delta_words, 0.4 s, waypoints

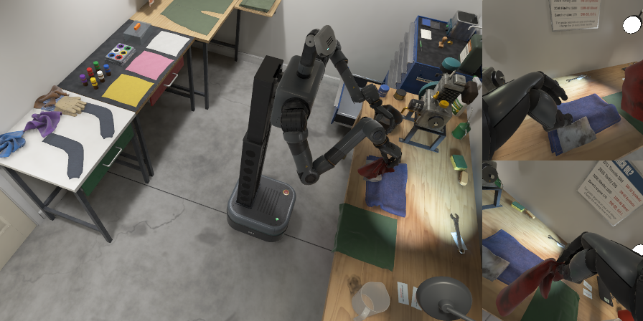R 757 1179 898, 13 99 -3, 96 -13 -26, 0, tips 15 46 120, 25 59 124, 6 60 124, -13 55 121. L 837 1260 1157, -6 81 -59, -93 18 33, 30, tips 17 -23 123, 26 -70 125, 6 -70 125, -15 -70 121. Base. Camera 1531, 5 80 59, 100 -6 0

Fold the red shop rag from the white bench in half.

R right 0 tipaway 0t506525486i498481492m500490496r500501500 L right 0 tipaway 0 open 1t500500500i500500500m500500499r500500500 B500500499
